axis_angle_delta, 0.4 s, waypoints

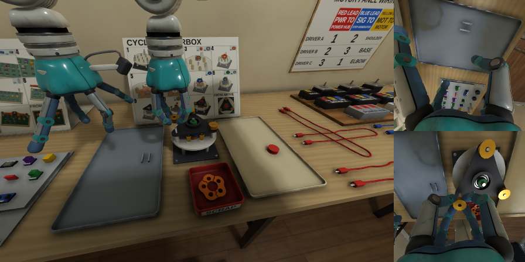R 431 -8 126, 1 0 -100, -77 -64 -1, 19, tips 0 -16 123, 17 0 123, 0 17 122, -15 0 123. L 428 156 131, 0 1 -100, -57 -82 -1, 62, tips 0 37 123, 96 0 108, 0 -38 123, -95 0 110. Base. Head -10 38. Camera 162 -15 291, 77 -14 -62, -18 -98 0

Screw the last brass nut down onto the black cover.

right position: -0.1 0.0 -0.6; rotation: 0.00 0.01 1.00 16.6; gripper: 0.4; thumb: 0.0 1.3 -0.7; index: -2.0 0.4 -1.1; middle: 0.0 -1.6 -0.8; ring: 2.1 0.4 -1.2
left position: 0.0 -0.1 0.0; rotation: -0.12 0.09 -0.99 0.4; gripper: 6.2; thumb: 0.0 0.0 0.0; index: 0.0 0.0 0.0; middle: 0.0 0.0 0.0; ring: -0.2 0.0 -0.2
base: 0.0 0.0 0.0
